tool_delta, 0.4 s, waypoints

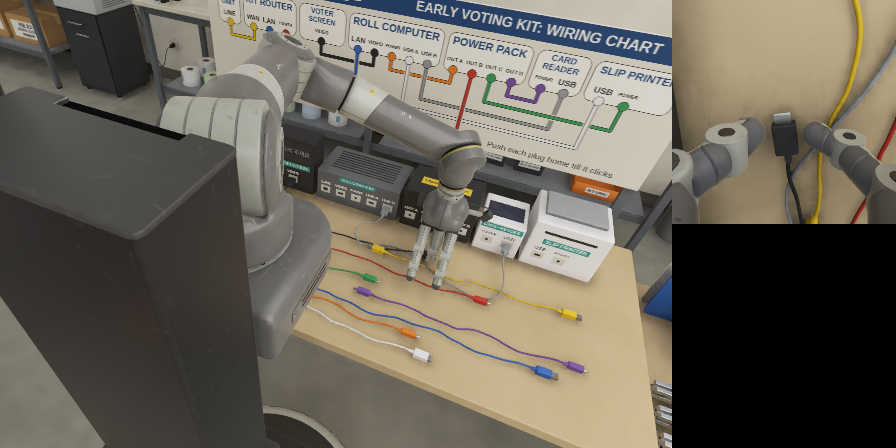R 292 740 763, 2 100 1, -38 2 -92, 28, tips 0 -26 176, 30 125 157, 0 25 178, -30 124 157. Base. Camera 775, 4 66 75, 100 -6 0

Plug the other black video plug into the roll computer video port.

R491502513500501497500t500500500i500500500m500500500r500500500 B500500500
